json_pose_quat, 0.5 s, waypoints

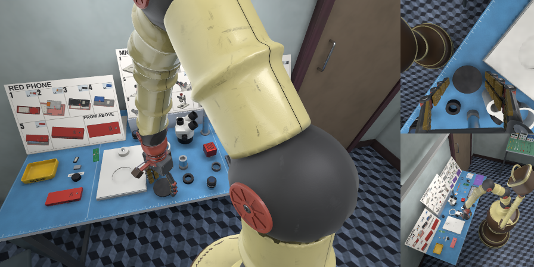R 415 222 27, 1 0 -100, 70 72 0, 94. Base. Camera -13 137 695, 72 -9 -69, -11 -99 1
{"arm": {"position": [0.415, 0.222, 0.027], "rotation": [0.003, 0.375, 0.927, 0.002], "gripper": 0.094}, "base": [0.000, 0.000, 0.000]}

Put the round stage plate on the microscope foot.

{"arm": {"rotation": [0.002, 0.375, 0.927, 0.001], "gripper": 0.071}}
